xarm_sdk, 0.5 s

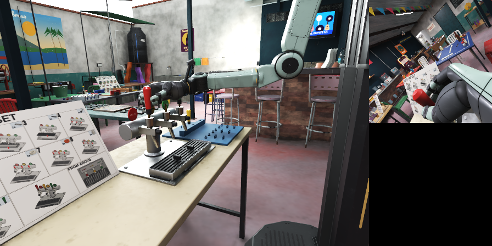R 618 273 1045, 3 97 -23, 100 -3 -3, 18, tips 19 37 149, 31 75 150, 8 74 149, -13 51 67. Base. Camera 261 948 1149, 31 -92 -25, -95 -31 -4
arm.set_servo_cartesian([617.6, 273.3, 1045.3, -173.7, -76.7, 82.1])
arm.set_gripper_position(133)
arm.move_thumb(19.1, 37.0, 148.6)
arm.move_index(30.6, 74.5, 150.3)
arm.move_middle(8.0, 73.5, 149.3)
arm.move_ring(-13.3, 51.5, 67.3)
base.move(0.0, 0.0, 0.0)

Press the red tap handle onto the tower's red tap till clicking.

arm.set_servo_cartesian([617.3, 273.1, 1047.0, -174.4, -76.7, 82.8])
arm.set_gripper_position(174)
arm.move_thumb(19.3, 33.6, 148.8)
arm.move_index(30.7, 78.1, 150.5)
arm.move_middle(7.9, 76.8, 149.4)
arm.move_ring(-13.3, 50.6, 67.9)
